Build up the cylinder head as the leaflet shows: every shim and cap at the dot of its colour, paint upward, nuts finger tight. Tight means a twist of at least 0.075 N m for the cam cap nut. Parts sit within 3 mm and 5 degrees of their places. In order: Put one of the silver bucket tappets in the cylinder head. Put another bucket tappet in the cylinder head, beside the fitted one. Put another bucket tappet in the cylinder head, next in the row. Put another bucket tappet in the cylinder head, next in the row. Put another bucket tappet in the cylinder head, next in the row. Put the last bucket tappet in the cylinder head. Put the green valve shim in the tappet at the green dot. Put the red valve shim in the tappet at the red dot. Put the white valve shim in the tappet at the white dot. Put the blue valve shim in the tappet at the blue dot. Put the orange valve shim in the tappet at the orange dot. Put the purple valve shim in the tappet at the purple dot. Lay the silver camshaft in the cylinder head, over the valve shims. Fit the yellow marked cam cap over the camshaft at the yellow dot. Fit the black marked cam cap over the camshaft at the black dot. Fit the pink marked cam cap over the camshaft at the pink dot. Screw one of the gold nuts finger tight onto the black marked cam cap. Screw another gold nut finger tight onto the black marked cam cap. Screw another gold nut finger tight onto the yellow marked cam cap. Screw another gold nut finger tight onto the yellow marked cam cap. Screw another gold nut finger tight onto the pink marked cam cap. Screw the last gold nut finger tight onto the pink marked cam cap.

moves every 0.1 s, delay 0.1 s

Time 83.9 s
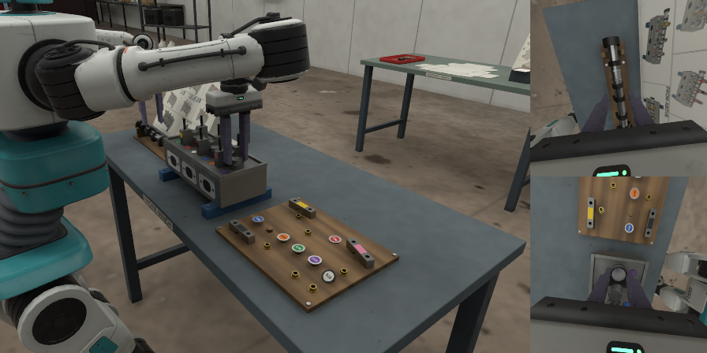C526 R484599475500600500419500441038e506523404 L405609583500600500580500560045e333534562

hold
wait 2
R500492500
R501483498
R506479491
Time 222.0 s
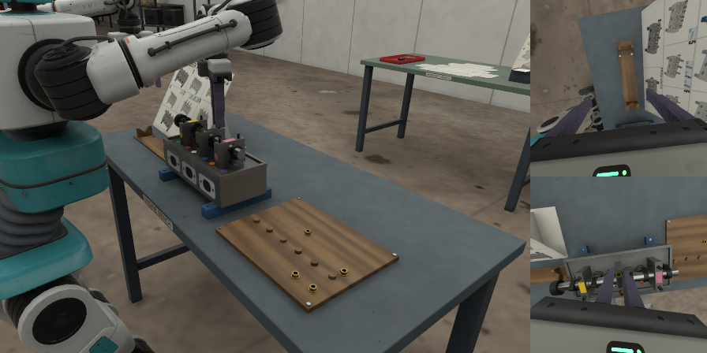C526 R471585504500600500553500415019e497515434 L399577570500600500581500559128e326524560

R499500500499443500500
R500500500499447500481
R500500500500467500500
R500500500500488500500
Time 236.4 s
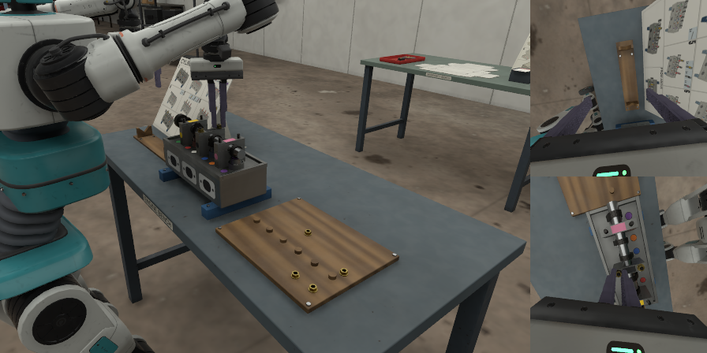C526 R471586504499600500401499490012e494507434 L399577570500600500581500559128e326525560

R500500500500557499500
R500500500500558500500
R500500500500558500500
R500500500500557500500e491486501
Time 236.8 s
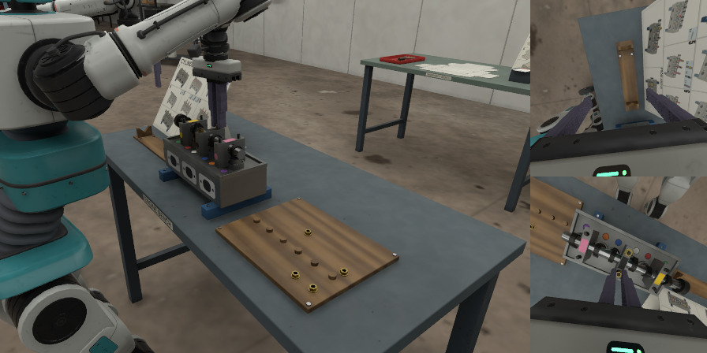C526 R471586504500600500436500577012e491501434 L399577570500600500581500559128e326524560

R500500500500557499500
R500500500500557499500
R500500500500557500500
R500500500500557500500
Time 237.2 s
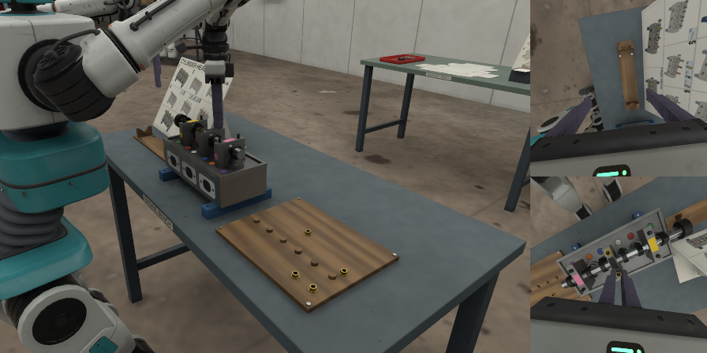C526 R471586505500600500518500598012e487495435 L399577570500600500581500559128e326525560

R500500500500553500510
R500500500500533500507
R500500500500512500500
hold
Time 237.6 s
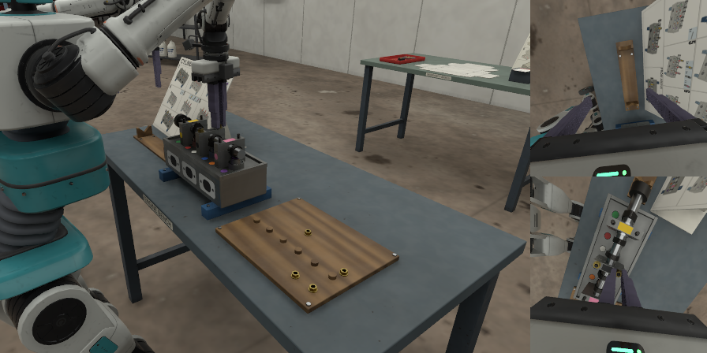C526 R471586505500600500564500577014e484492435 L399577570500600500581500559128e326525560

hold
hold
R500500500500496500500
R500500500500476500500e502503500
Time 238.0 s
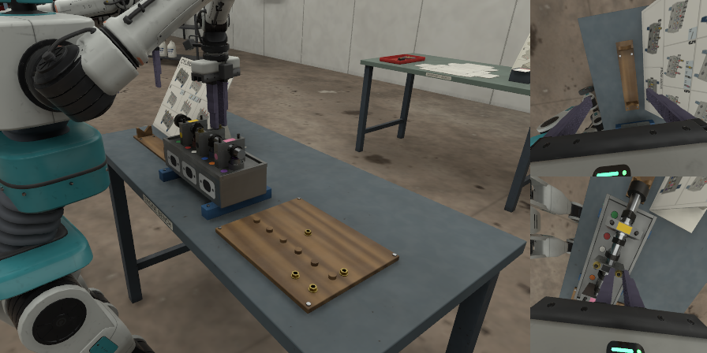C526 R471586505500600500563500578019e484492435 L399577570500600500581500559128e326525560

R501500500500456500500
R501500500500447500500
R500500500500445500500
R500500500500445500500
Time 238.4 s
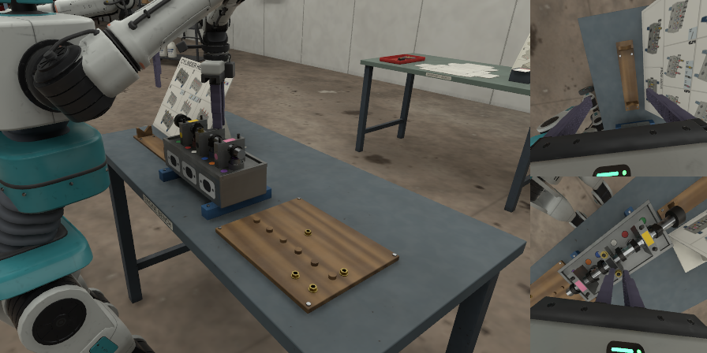C526 R471586504500600500504500600019e487496434 L399577570500600500581500559128e326525560

R500500500500445500500
R500500500500445500500
R500500500500445500500e506510500
R500501500500445500500
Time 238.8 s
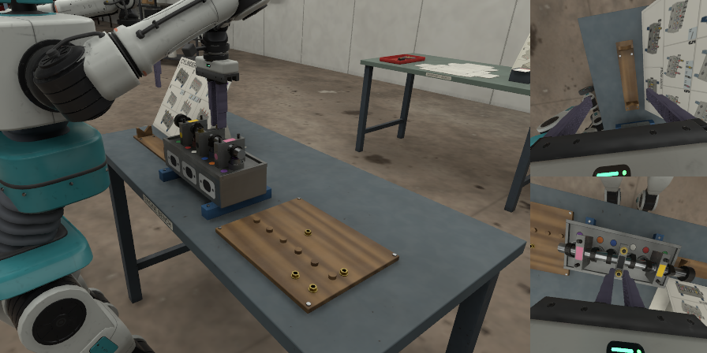C526 R471586504500600500421500561019e492503434 L399577570500600500581500559128e326525560

R500501500500445500500
R500500499500446500500
R500500500500446500500e504509500
R500500500500445500500
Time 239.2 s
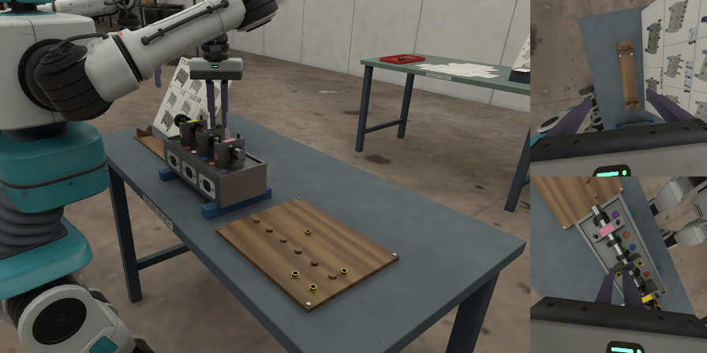C526 R471586504500600500401500483019e494507434 L399577570500600500581500559128e326525560

R499500500500445500500
R500500500500445500500e502507501
R500500500499445500500
R500500500499445500500
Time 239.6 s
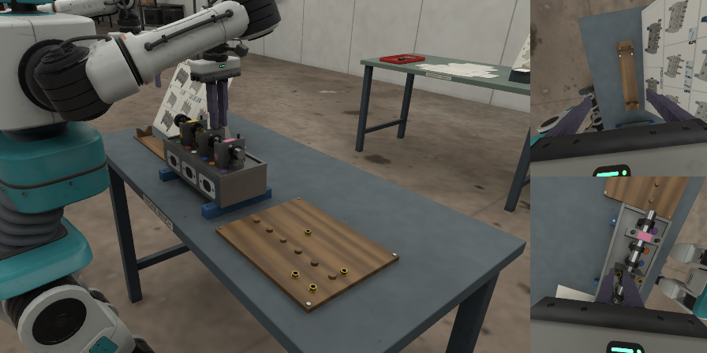C526 R471586504500600500447500415019e495511434 L399577570500600500581500559128e326525560

R500500500500445501500
R501500500500445500500
R500500500500449500489e501504501
R499500500500469500500
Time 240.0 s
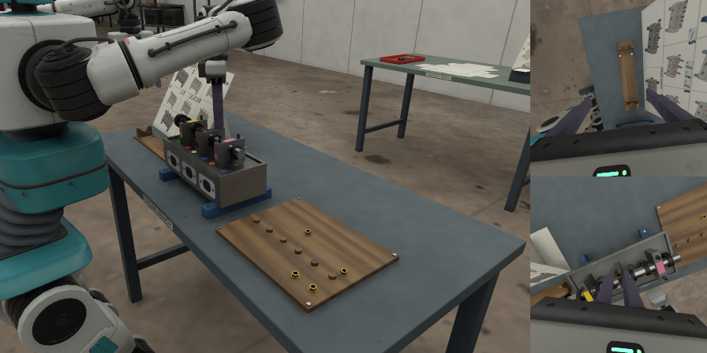C526 R471586504500600500525500403019e497515434 L399577570500600500581500559128e326525560

R500500500500489500500
hold
hold
R500500500499501500495
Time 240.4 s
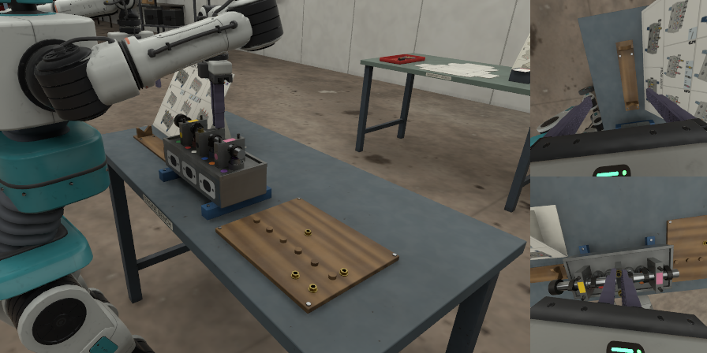C526 R471586504500600500535500406013e497515434 L399577570500600500581500559128e326525560

hold
R500500500500500500500
hold
R500500500500504500500
R500500500500524500500
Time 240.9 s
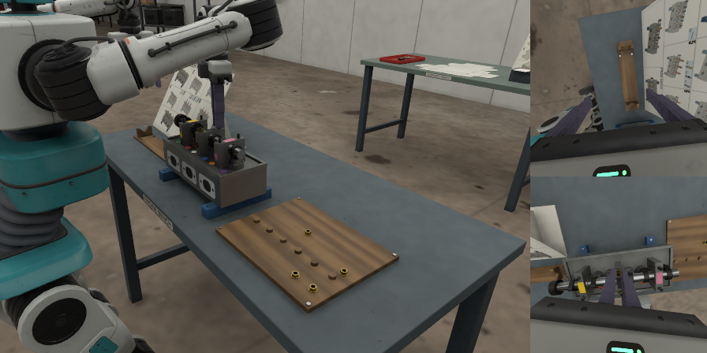C526 R471586504500600500534500406012e496515434 L399577570500600500581500559128e326525560

R500500500500546500500
R500500500500556500500
R500501500500558499500e497490499
R500500500500558499500
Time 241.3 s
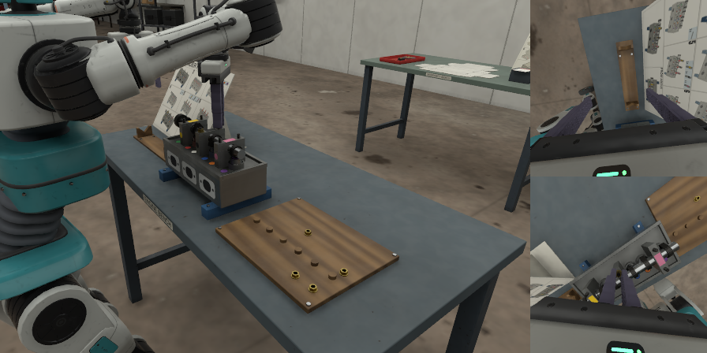C526 R471586504500600500467500406012e495512434 L399577570500600500581500559128e326525560

R500500500500557500500
R500500500500557500500
R500500500500558499500e495488500
R500500500500558499500
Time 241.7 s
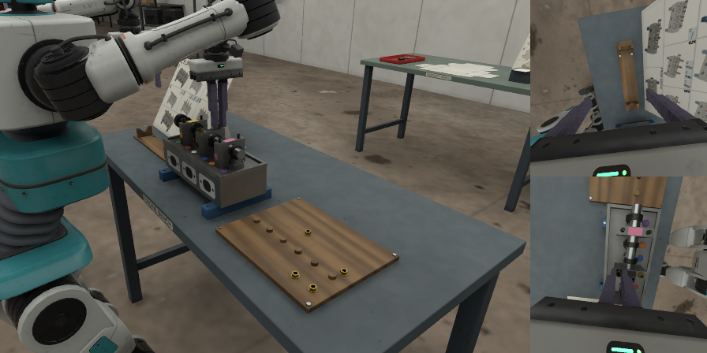C526 R471586504500600499406499465012e494508434 L399577570500600500581500559128e326525560

R500501500500558499500
R500501500500558500500
R500501500500558500500e493486500
R500501500500557499500
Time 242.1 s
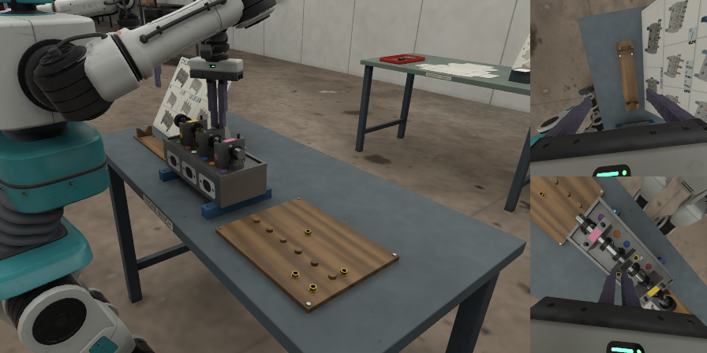C526 R471586504499600500409500541012e493505434 L399577570500600500581500559128e326525560

R500501500500557499500
R500501500500558499500
R500500500500558500500
R500500500500557500500
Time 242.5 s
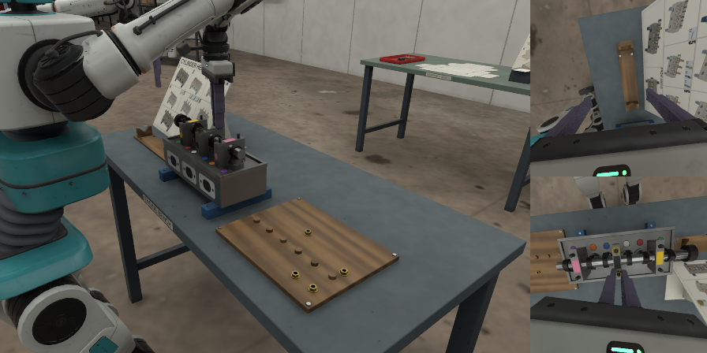C526 R471586504500600500484500599012e488498434 L399577570500600500581500559128e326525560

R500500500500557499500
R500501500499558499500e486484504
R500500500500554500500
R501500500500534500500
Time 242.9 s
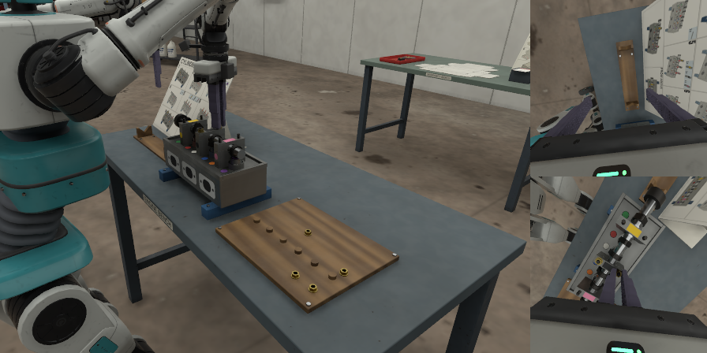C526 R471586505500600500565500576013e483491435 L399577570500600500581500559128e326525560

R501500499
hold
R500500500500501500500
hold
hold
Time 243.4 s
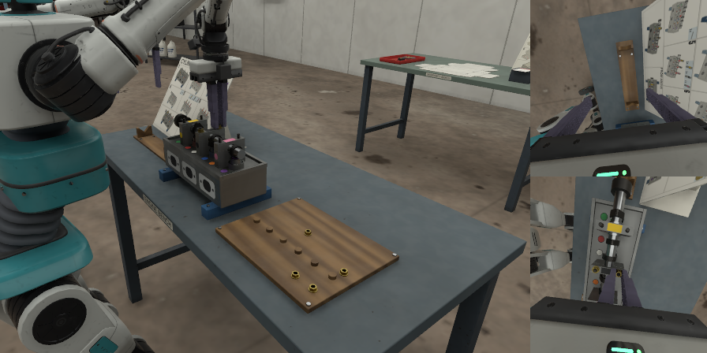C526 R471586505500600500578500562014e483491435 L399577570500600500581500559128e326525560

R500500500500501500510
R500500500500501500509
hold
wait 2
R500500500
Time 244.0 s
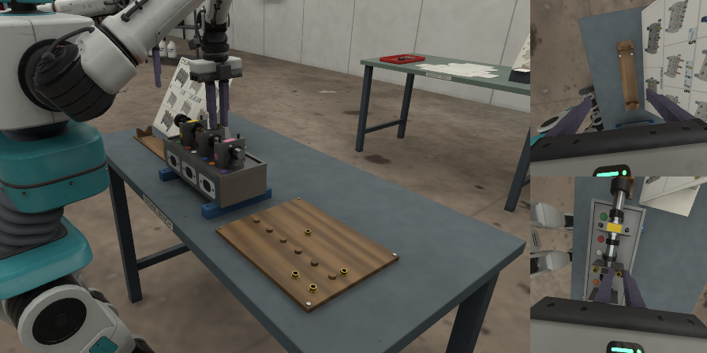C526 R471586504500600500579500561023e483491436 L399577570500600500581500559128e326525560

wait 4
R501491499500498500500
R503483496500495500500
R511484486500485500500
R521491475500472500500
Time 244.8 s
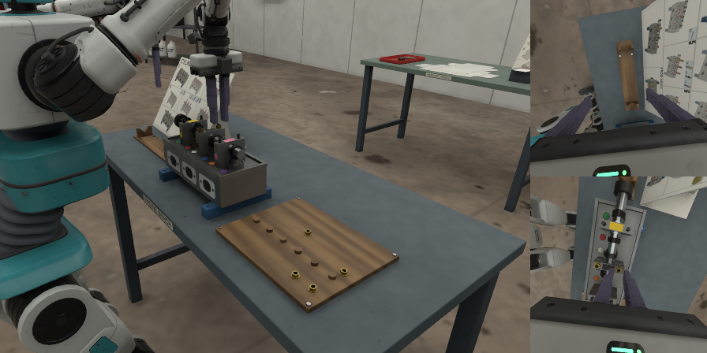C526 R473581502500600500571500570023e484489431 L399577570500600500581500559128e326525560

R528497467500463500500
R532500462499457500500
R532502460499455500500
R532504461499455500500e518515458
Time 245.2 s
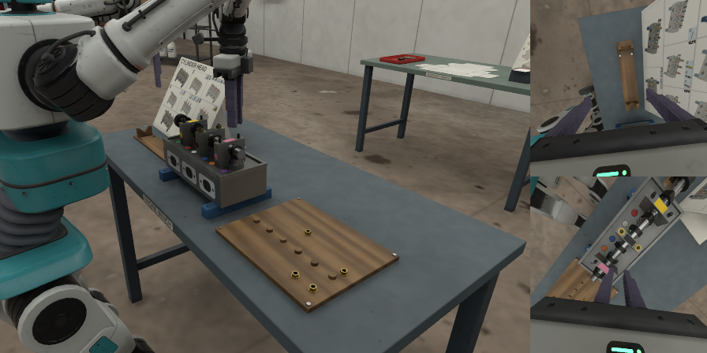C526 R486580486500600501517500599023e495495413 L399577570500600500581500559128e326525560

R531509462499454500500e514517460
R530514464500454500500e512520462
R529519465500454500500e511524464
R528523466499454500500e511531466
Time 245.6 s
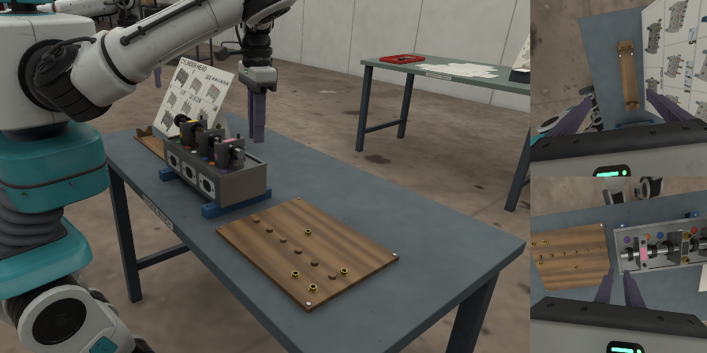C526 R498585472500600501458499591023e499501399 L399577570500600500581500559128e326525560

R528526466499455500500e508532467
R528528467500455500500
R528529467500454499500
R527529467500454499500
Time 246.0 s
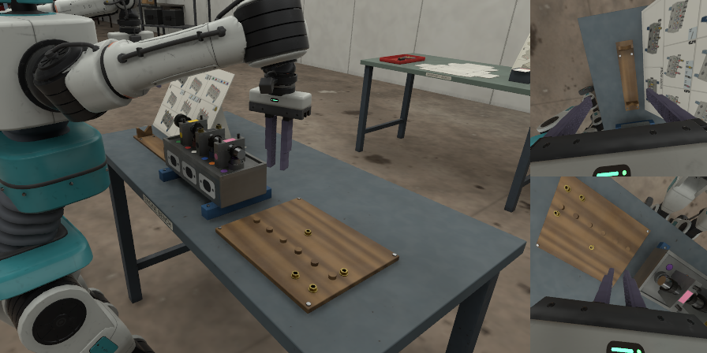C526 R512598455500600500406500535023e503517381 L399577570500600500581500559128e326525560

R527529468500454500500e498526475
R527530468500456500500e497524479
R524534472500462499500e496516483
R518535478500469499500
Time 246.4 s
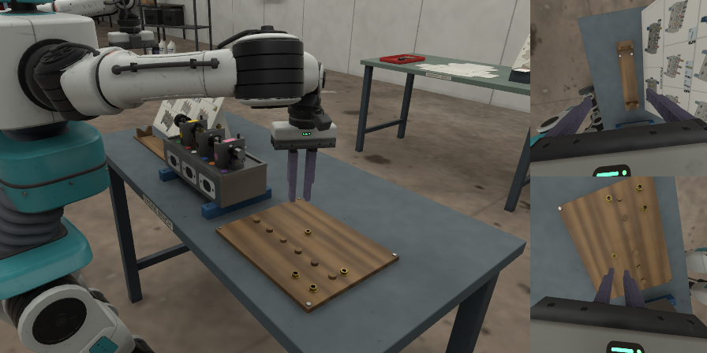C526 R523610442499600500403499477023e502525373 L399577570500600500581500559128e326524560

R510530487500481500500
R504522495500493500500e501511500
R501512499500498499500
hold
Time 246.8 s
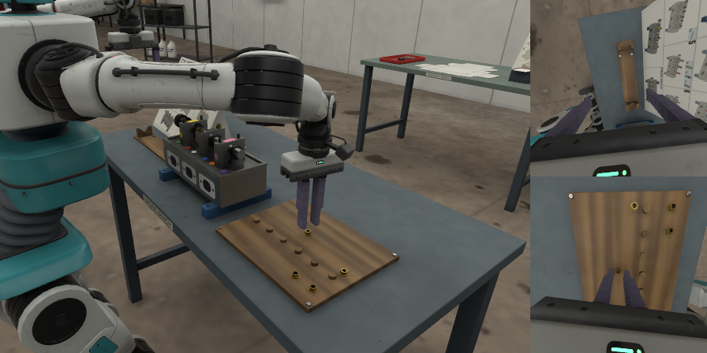C526 R526622437499600500411499455023e501530371 L399577570500600500581500559128e326525560

hold
hold
hold
R500504501
R500509501500501500500
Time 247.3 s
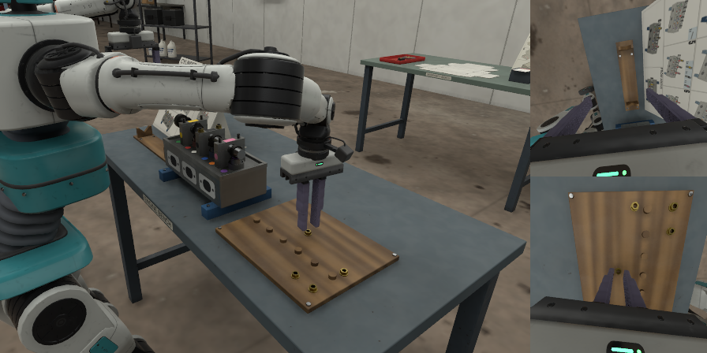C526 R526623438500600500411500455023e501531371 L399577570500600500581500559128e326525560

R500511501
R500509500
R500505500
R500502500
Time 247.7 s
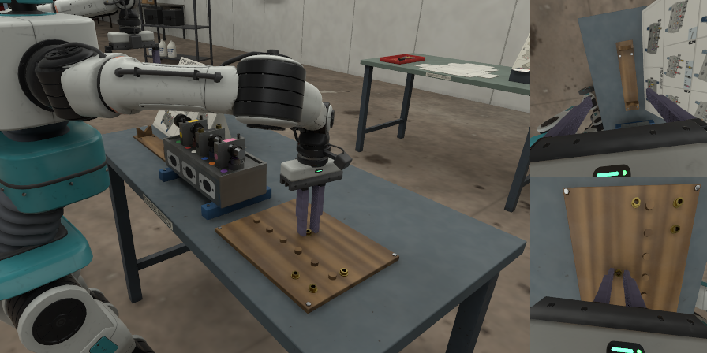C526 R526627438500600500410500455023e502531372 L399577570500600500581500559128e326525560

hold
hold
R500500500500500500478
hold
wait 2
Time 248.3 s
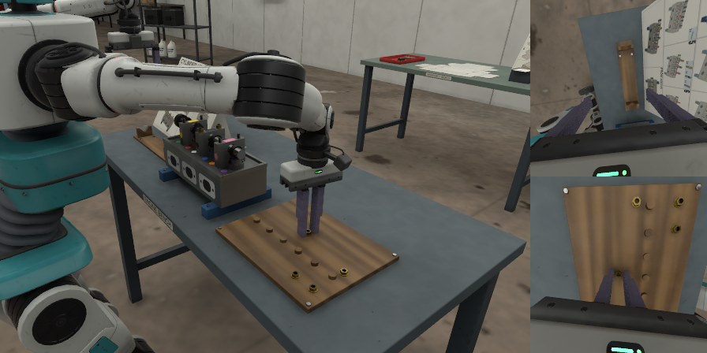C526 R527627438500600500410500455013e502531372 L399577570500600500581500559128e326525560

hold
hold
R500491500
R499481501500498500500
R493471508500491500500
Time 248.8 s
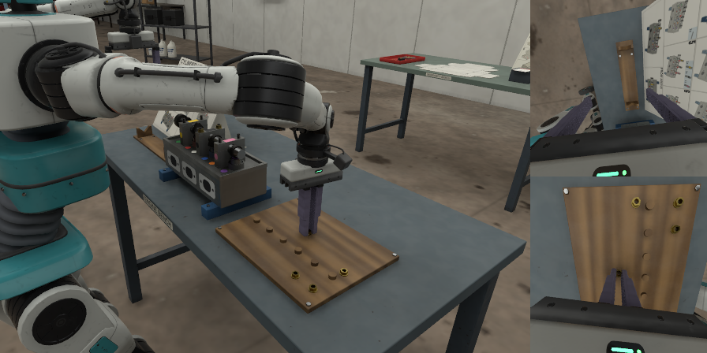C526 R526624438500600500411500455012e501531371 L399577570500600500581500559128e326525560

R485465515499483500500
R477464522499475501500
R472466526500469501500
R471467528500467500500
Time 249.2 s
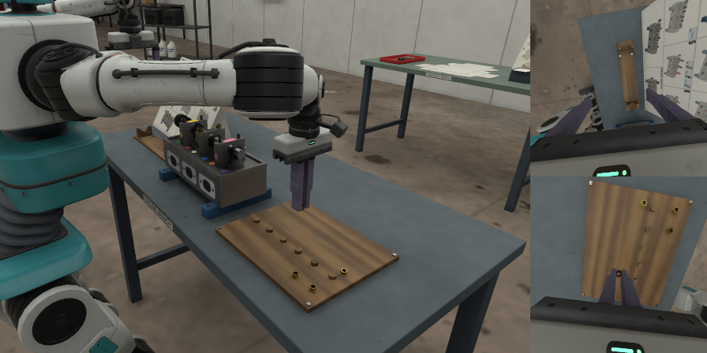C526 R520611444500600500424500435012e502528373 L399577570500600500581500559128e326525560

R470468529500467500500e505483524
R470468529499466501500e504480524
R470468529500466501500
R470469529500466501500
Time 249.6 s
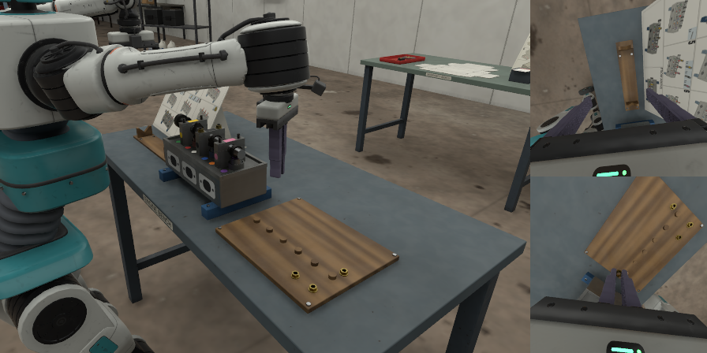C526 R506595458500600500472500404012e504519385 L399577570500600500581500559128e326525560

R469470530500466500500
R468474532500466500500
R466478533500465500500e498485536
R465485535500465501500e496487540
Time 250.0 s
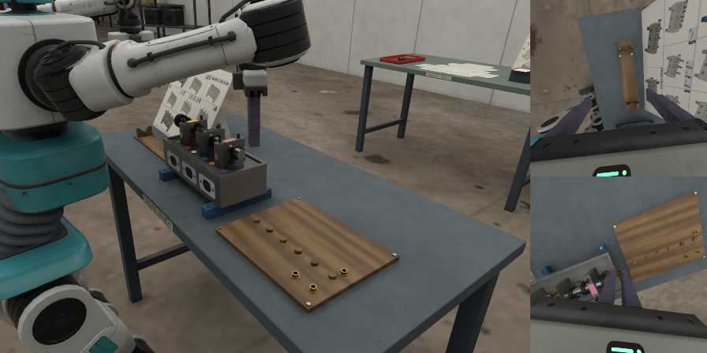C526 R491582472501600500525500403012e504512400 L399577570500600500581500559128e326524560

R464490536500465501500e494490543
R463496536500465500500e492495544
R462498537501466500500e490498544
R462500537501467501500e487500545
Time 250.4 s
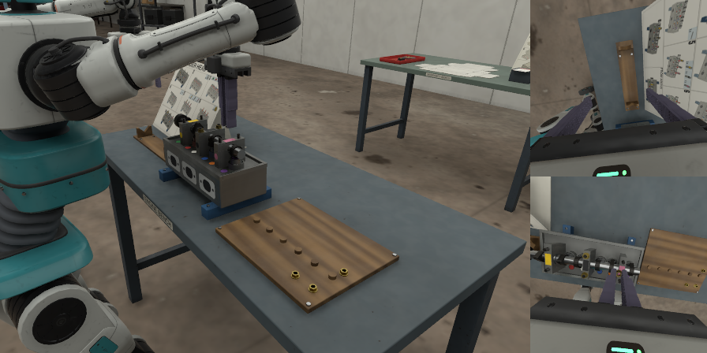C526 R477579485501600499566499425012e501509415 L399577570500600500581500559128e326525560

R463500537500466501500e484501545
R463500537501466500500e481502544
R462501536501467500500e479503541
R465502534501469500500
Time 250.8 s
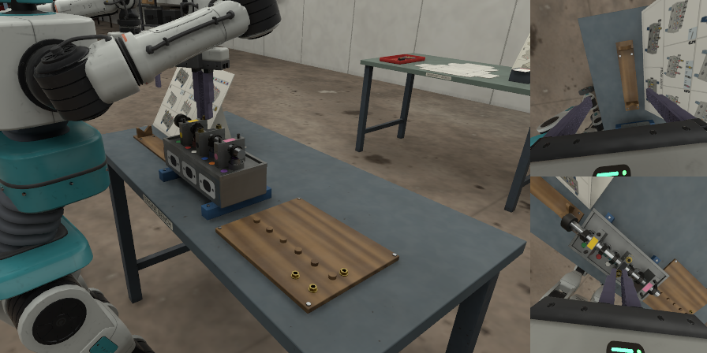C526 R461579502500600499595500468012e494510435 L399577570500600500581500559128e326524560

R469504531501472500500
R478507522501480500500
R487510512501488500500
R495506505
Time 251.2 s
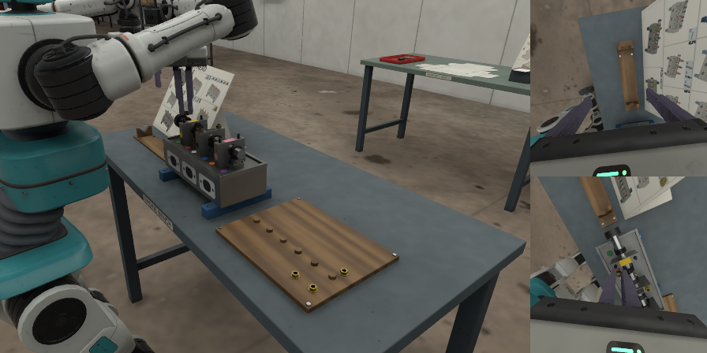C526 R446581515500600499599500511012e484513451 L399577570500600500581500559128e326524560

hold
R500500500
hold
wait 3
R500503500
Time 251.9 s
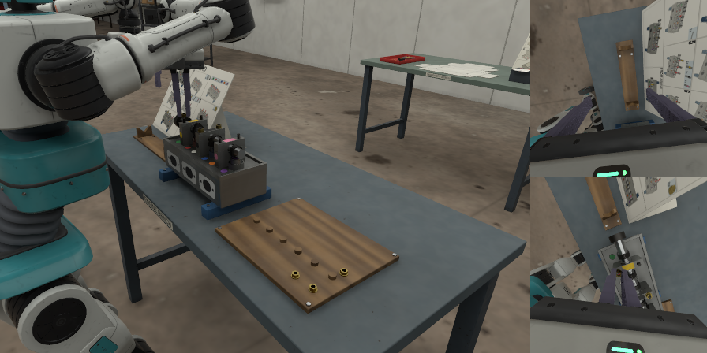C526 R446582516500600500599500513012e484513451 L399577570500600500581500559128e326524560

R499506499
R499508499
R500507500
hold
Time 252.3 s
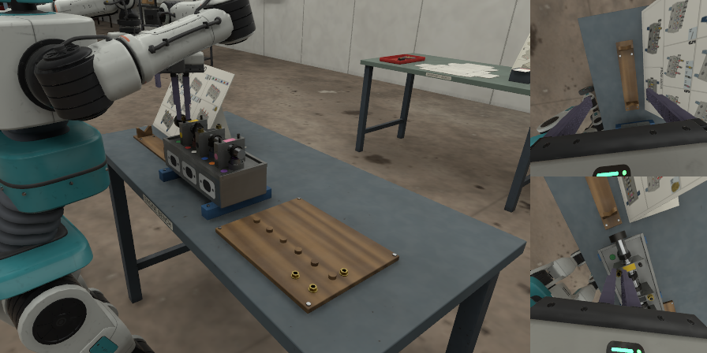C526 R446585516500600500599500513012e484515451 L399577570500600500581500559128e326524560

hold
R500501500500524500500
R500501500500549500500e498493499
R500501500500558500500
